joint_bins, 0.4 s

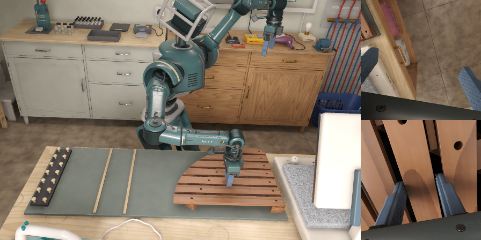R joints 69 64 -73 94 81 -89 -1, 469 -371 57, 0 0 -100, -50 87 0, 41. L joints 152 19 -122 75 -35 102 -135, 414 117 451, 1 0 -100, 0 100 0, 110. Torso joints 408. Base. Camera 708 -1306 952, -38 75 -55, 87 48 5

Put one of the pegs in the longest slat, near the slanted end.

134 129 132 130 131 119 129 122 128 128 128 128 128 128 128 255 128 128 128 128
